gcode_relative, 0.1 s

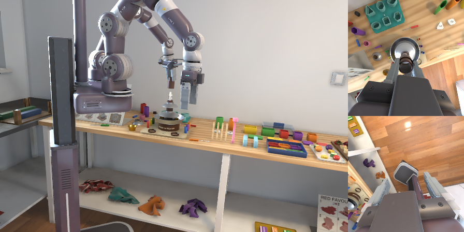R 277 -409 1136, 0 0 -100, -71 -70 0, 94. L 512 264 1144, 24 11 -97, 33 -94 -2, 35. Base. Camera -193 -1256 1337, 42 87 -25, 90 -42 6

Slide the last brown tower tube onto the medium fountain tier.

T2 G91 G1 X-0.5 Y0.5 Z-1.8 A0.0 B0.0 C0.0 S31.0
